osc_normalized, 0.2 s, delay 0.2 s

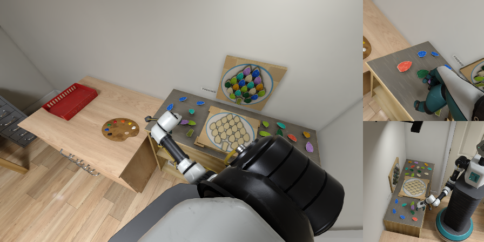R 461 -325 57, 0 0 -100, 68 -74 0, 34, tips 15 13 125, 15 80 125, 6 44 75, -10 40 66, -22 39 60. Base. Head -40 52. Camera 48 -52 746, 47 -40 -79, -64 -77 0

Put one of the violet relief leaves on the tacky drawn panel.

[0.001, -0.049, 0.057, 0.000, 0.000, 0.000, 0.30, 0.000, 0.000, 0.000, 0.000, 0.000, 0.000, 0.000, 0.000, 0.000, 0.000, 0.000, 0.000, 0.000, 0.000, 0.000, 0.000, 0.000, 0.000, 0.000, 0.000]
